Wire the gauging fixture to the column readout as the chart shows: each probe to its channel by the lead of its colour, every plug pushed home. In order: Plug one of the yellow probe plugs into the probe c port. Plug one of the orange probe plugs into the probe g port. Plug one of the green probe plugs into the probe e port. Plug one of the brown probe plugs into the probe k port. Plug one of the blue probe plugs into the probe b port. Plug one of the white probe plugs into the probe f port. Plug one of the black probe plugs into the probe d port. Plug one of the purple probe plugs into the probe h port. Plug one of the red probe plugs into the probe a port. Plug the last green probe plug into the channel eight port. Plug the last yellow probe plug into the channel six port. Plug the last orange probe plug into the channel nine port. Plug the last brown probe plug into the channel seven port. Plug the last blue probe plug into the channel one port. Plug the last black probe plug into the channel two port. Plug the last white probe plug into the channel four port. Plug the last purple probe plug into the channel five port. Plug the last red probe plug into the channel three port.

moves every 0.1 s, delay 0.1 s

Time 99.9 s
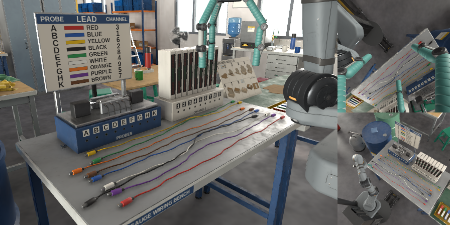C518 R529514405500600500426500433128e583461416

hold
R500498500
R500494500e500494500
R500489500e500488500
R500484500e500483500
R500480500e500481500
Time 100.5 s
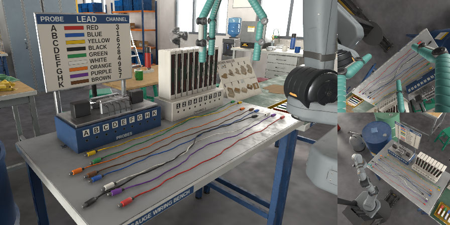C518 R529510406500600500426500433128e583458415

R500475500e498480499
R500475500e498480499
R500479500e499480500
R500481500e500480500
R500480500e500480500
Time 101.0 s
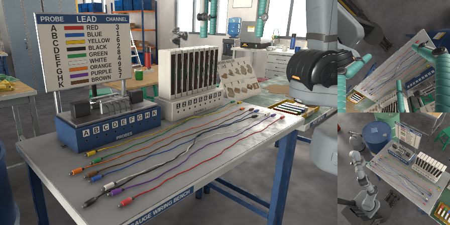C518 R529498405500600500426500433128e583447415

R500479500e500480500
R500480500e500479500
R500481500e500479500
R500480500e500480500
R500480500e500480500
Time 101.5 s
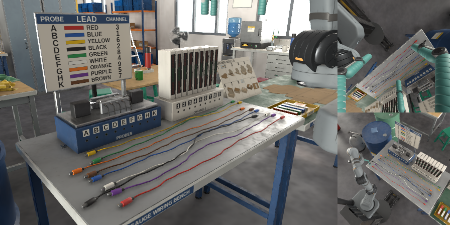C518 R529486405500600500426500433128e583436415

R500481500e500480500
R500481500e500480500
R500479500e500480500
R500479500e500480500
R500481500e500480500
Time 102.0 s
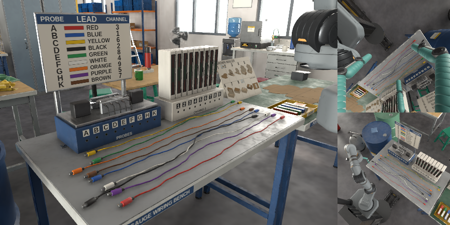C518 R529475405500600500426500433128e583425415

R500481500e500480500
R500481500e500480500
R500483500e501480501
R500488500e503481501
R500494500e502489501
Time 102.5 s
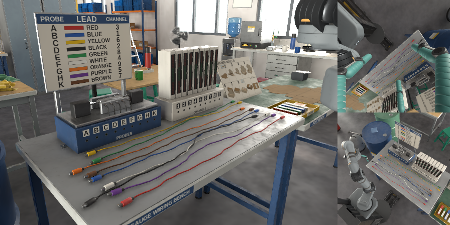C518 R529465405500600500426500433128e583414415

R500498500
hold
hold
hold
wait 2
R498501500
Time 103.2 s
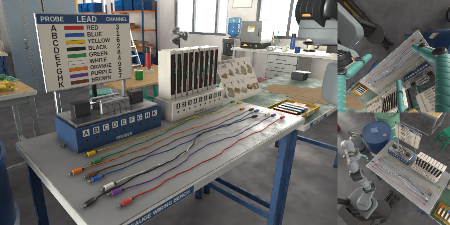C518 R529464406500600500426500433128e583411416

R496504501
R493507502
R490511503501499500500
R487514503
R484517503e490502504
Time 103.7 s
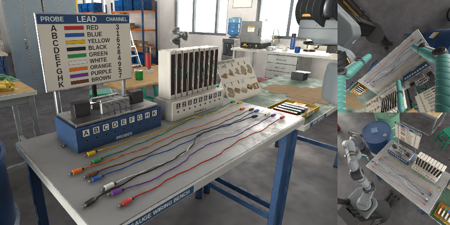C518 R525469407501600501427501432128e581412416

R482520503500500501500e489503506
R479524504500500502500e489503504
R477528502499500502500e488504504
R476531500498501503500e487505505
R475535499497502503500e487506505
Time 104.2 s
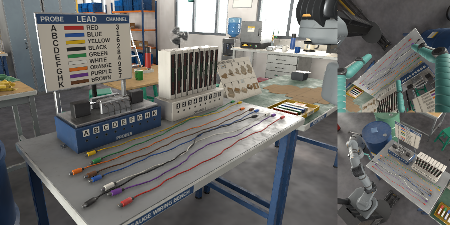C518 R514482408500600501427500432128e574413417

R475538498496503504500e486507505
R475541496496504505500e486508506
R475544495495506505500e485510507
R476547495494508506500e485512507
R477549496493510506500
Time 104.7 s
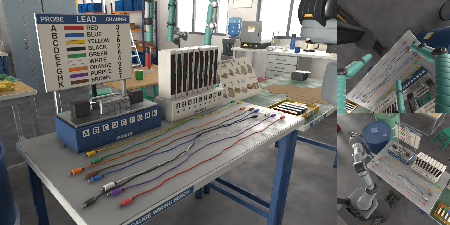C518 R500505406494600494421492439128e564418419

R479549497493512507500
R480551499493514507500
R483550502494515508500e488519508
R485549507495516509500e491521509
R488546511496516509500e491521507
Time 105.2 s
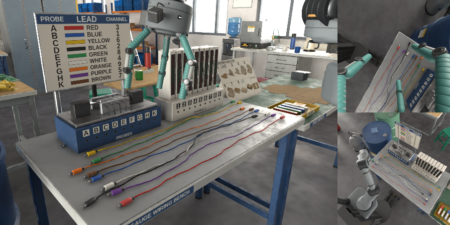C518 R490533406481597487411477462128e554427422

R490544514497516510500e493521506
R491542517498516511500e495522506
R494537519499516511500e496522504
R498532521500515511500
R500529522500513512500
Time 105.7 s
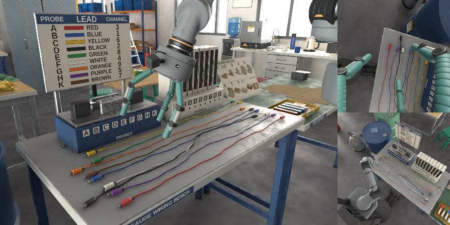C518 R485556415460592492409460491128e550439425

R502525522501512512500
R505521522501511512500
R507518521502509512500
R509516520502508511500e502520500
R511512518502507511500
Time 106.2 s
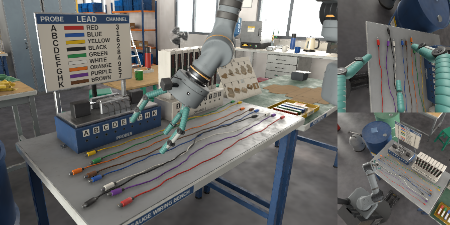C518 R488569427441581504420441507128e551452426

R511510516502506510500
R513508514502505509500e504519497
R513506512502504509500
R513505510501503508500
R513503508501502507500e503513500
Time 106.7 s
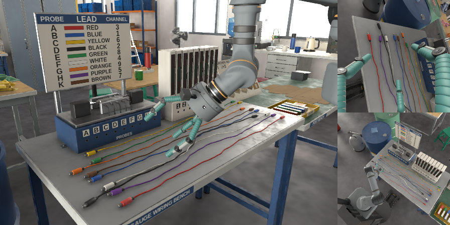C518 R495574435429569513432427513128e553462426

R512502506502501506500
R510502504502501505500
R509501503501500504500
R508500503501500504500e502508499
R506500502e499507498
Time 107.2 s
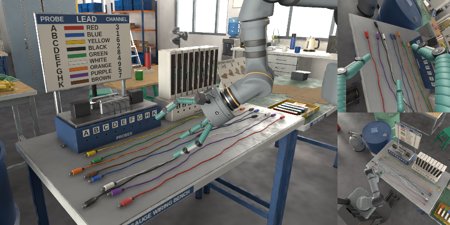C518 R501574438422561516440421512128e556469425

R504501500500500502500
R502501500
hold
hold
R500500500
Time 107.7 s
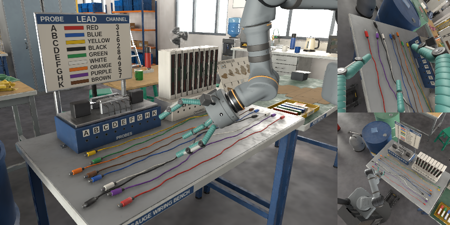C518 R502574438421559516442419512128e556472425

hold
hold
B505500500
B516500500
B530500501
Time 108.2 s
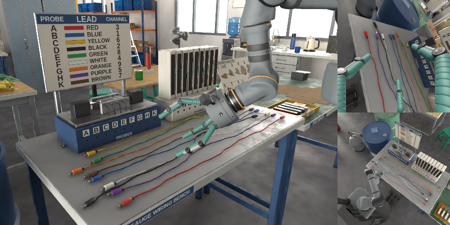C518 R502574438421559516443419512128e556472425

B542500501
B552500501
B558500501
B560500501
B561499501
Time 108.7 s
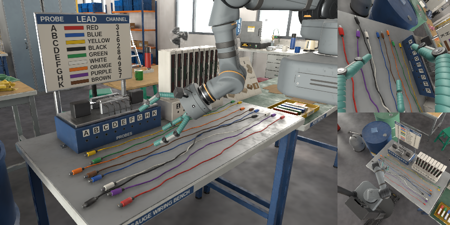C518 R483575458421559516442419512128e540472442

B558499501
B553500501
B544500501
B533500500
B520500500
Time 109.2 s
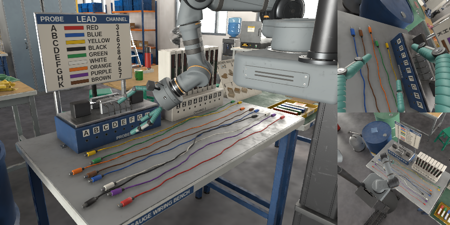C518 R463575479421559515442419512128e519471464

hold
hold
hold
hold
hold
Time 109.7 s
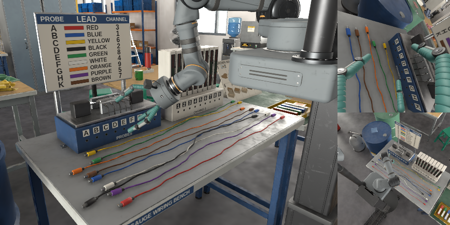C518 R462574480421559515442419511128e516471468

hold
hold
hold
hold
hold
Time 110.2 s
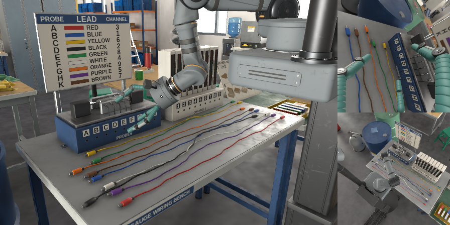C518 R462574481421559515442419511128e516472468

R503492496500500500460
R508483490500499500460
R515476480500495500460
R520474473500489500460
R516481474500483500460
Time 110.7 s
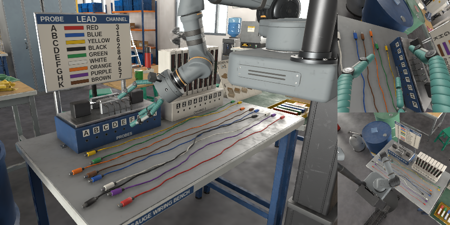C518 R466566474420559511442419508110e519465465

R509490480500479500460
R497504491500478500460
R485516502500477500460
R474527512499478500460
R467535521499479500460
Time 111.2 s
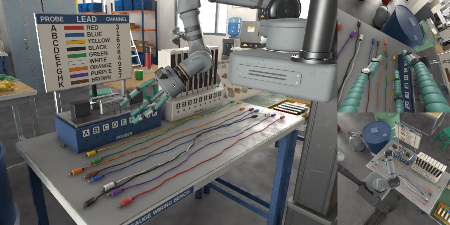C518 R465567468422559480443419485064e518463479

R464538525500482500468
R465539526500486500500
R468537523501490499500
R470534520501493499500
R474529514501496500500
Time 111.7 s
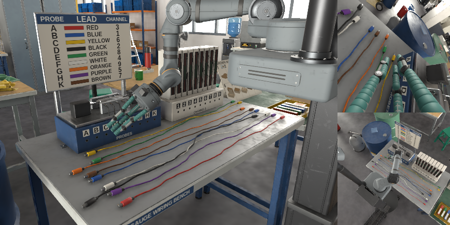C518 R447587480430558459449419471028e509483505

R479525509
R485518504
R490513501
R494508500
hold
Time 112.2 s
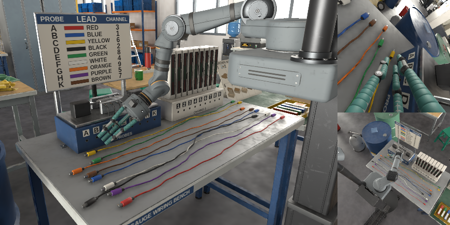C518 R438597483431558457450419469028e506497507

R500500501
hold
R499500499
R494502495
R489504492
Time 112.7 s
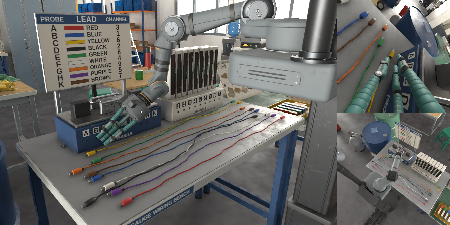C518 R437598483431559458450419469028e505497507

R486507490
R485509490500500499500
R488511491
R492511495
R496510497
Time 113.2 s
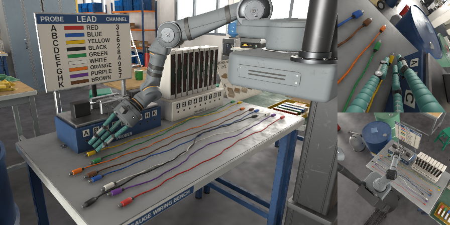C518 R430602478432559457449419469028e501502502

R498507499
R499504499
R500502501500500500472
R501501501
hold
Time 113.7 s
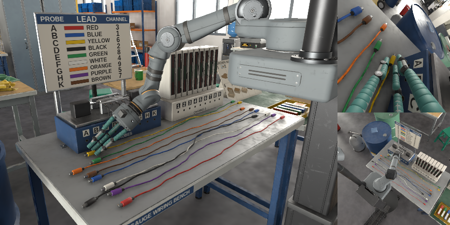C518 R429605477431559457450419469026e501506501

hold
hold
hold
R500499500
R501491499
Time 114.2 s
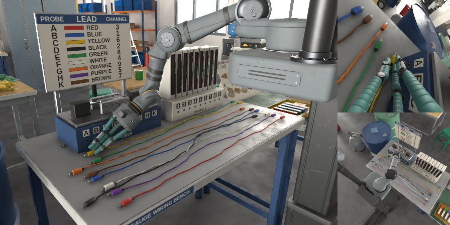C518 R430605477432559457449419469018e501506501

R502483498
R504478495
R506478493
R504486494
hold
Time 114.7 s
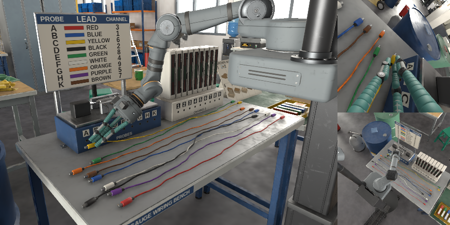C518 R432596475431559458449420469018e500496500

hold
hold
hold
hold
R500494501500503500500e505493497
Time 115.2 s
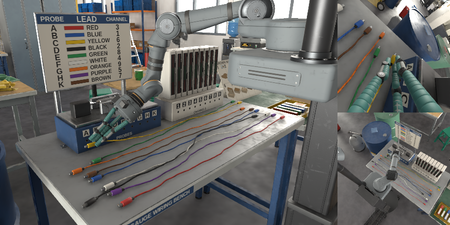C518 R432595475431559457449419469018e500495500

R501487501500507500500
R504484501500513500500
R506486501500518500500
R507490501500522500500
R509493501500524500500
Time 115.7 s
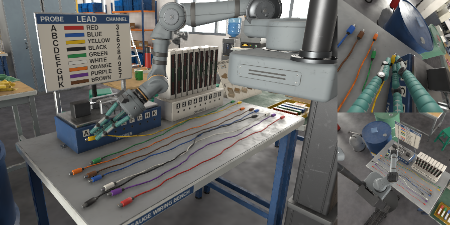C518 R433589476424559474444420481018e502488494

R511496501500525500500
R513498501500525500500
R514500500501525500500
R514501501501525500500
R513503501501525500500
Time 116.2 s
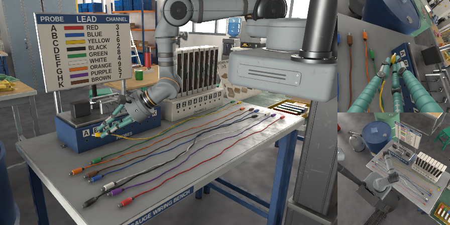C518 R440587476420560510441420508018e504483472

R513505501501525500500
R514506501500526500500
R513507501500526500500
R511508503500525500500
R509509504501524500500
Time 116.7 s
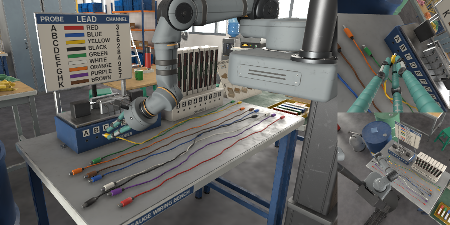C518 R447590477434560545451420534018e504486449

R506510506500523500500
R503511509500521500500
R496511513500516500500
R490509516500510500500
R488505516
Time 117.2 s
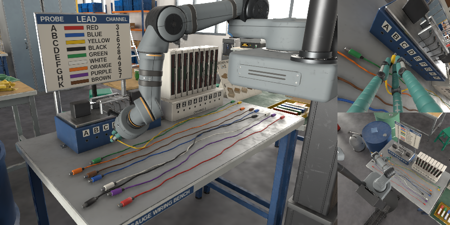C518 R449595483454559566466420549018e496493440

R490502512
R494500507
R498500502
hold
hold
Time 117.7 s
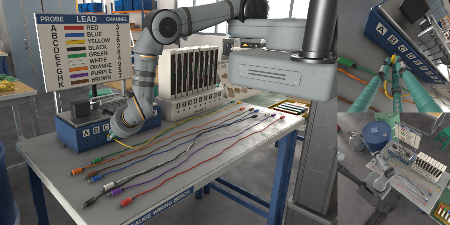C518 R445596487455560567467420550018e493495444

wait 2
R499500502
R498500504
R498500504
R497500504
R496499504
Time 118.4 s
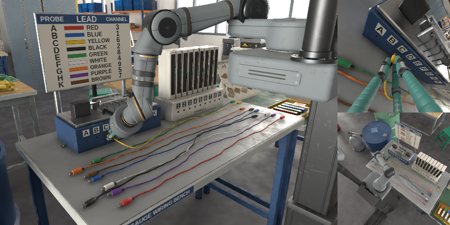C518 R444596489455560567467420550018e493495445

R496500505
R495500506
R494500507
R492500509
R492500510
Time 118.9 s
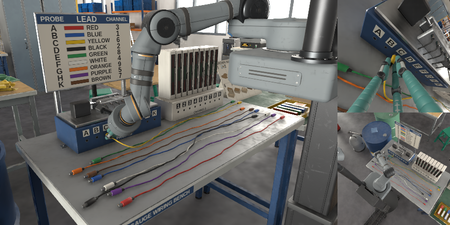C518 R442596491456560567467420550018e492495447

hold
hold
R499500503
R502500500
R503500499
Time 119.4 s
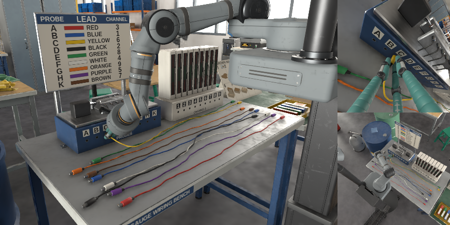C518 R441596491456560566466420550018e492495448

hold
hold
hold
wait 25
R502499500
R501500501500501500515
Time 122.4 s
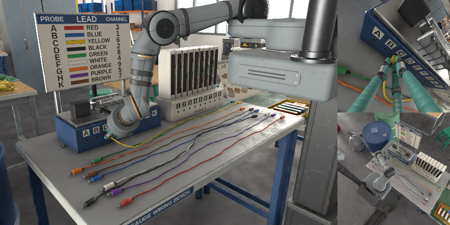C518 R442596491455559567467419549018e492495448

R501500501500501500509
hold
hold
R500499499
R504493493
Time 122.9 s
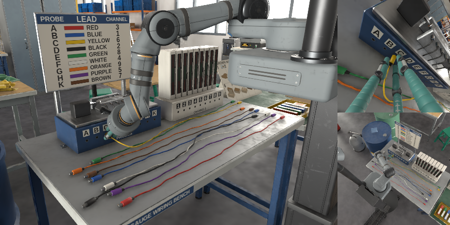C518 R442596492455559567467420550027e492495448

R509487486500499500500
R510482481500494500500
R510480480500488500500
R507483482500482500500
R504487485501478500500
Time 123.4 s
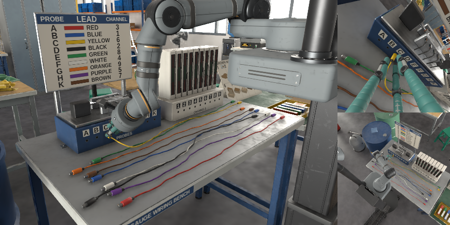C518 R446589484449560562463420546027e497487444

R502491487501477500500
R500494486500477500500
R498495487500477500500
R498497488500477500500
R497498489499476500500
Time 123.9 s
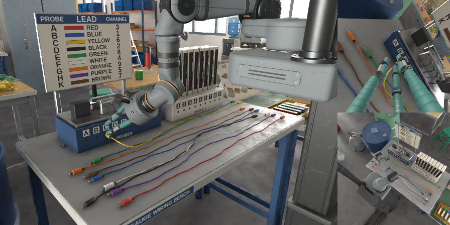C518 R446583476428559536447419526027e506481451

R496499489499476500500
R496500489500476500500
R495502489500476500500
R495503489499476500500
R494503489499476500500
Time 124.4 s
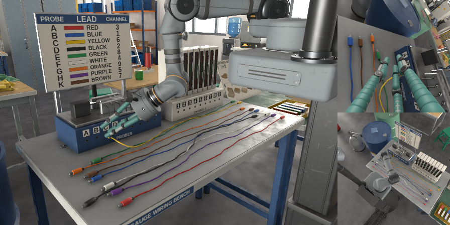C518 R445583470419559502441419501027e508480468

R494504490500476500500
R493506489500476500500
R492508488499476500500
R491510488499476500500
R491512488500478500500
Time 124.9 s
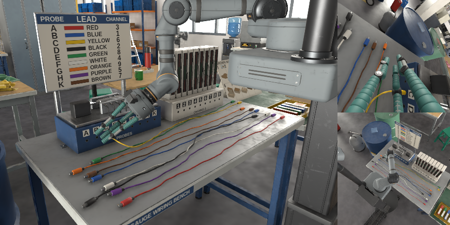C518 R441586463426559467446419477027e504483486

R490514488501481500500
R488518487500486500500
R486520487500492500500
R488517490
R492512493
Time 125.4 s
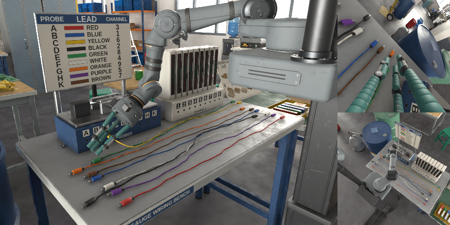C518 R435595456439558446456419462027e498495491

R496506497
hold
hold
hold
R495501495
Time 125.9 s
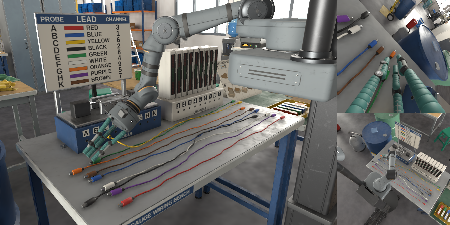C518 R433598454439559446456419462027e497498489

R490503490500499500500
R487507487
R487510487
R489511490501500500500
R493511494
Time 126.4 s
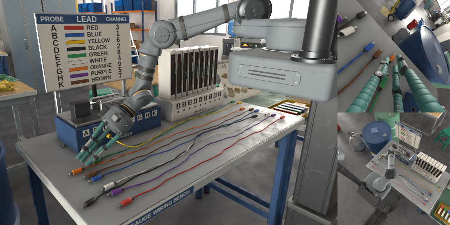C518 R428601448440559446456419461027e494502485

R496509496
R498507499
R499504500
R500502501500501500473
hold
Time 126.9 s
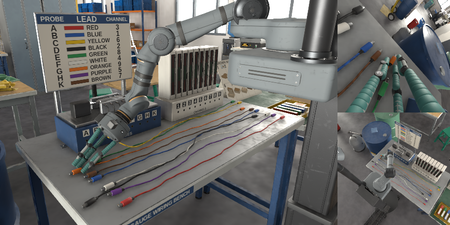C518 R426605446440559446456419460027e493507483

R501502501
hold
hold
hold
R500499500
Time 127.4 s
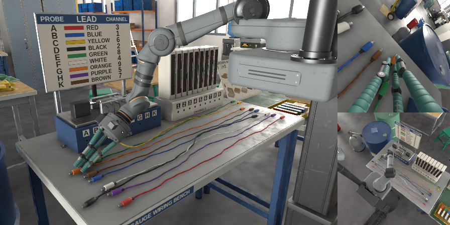C518 R426605447439559446456419461018e494507483

R500491500
R499483499
R500478499
R500477499
R500485499
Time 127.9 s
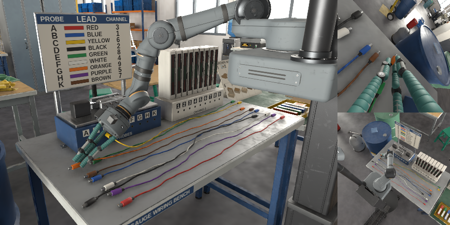C518 R426599447439559447456419461018e493500483

hold
hold
hold
hold
hold
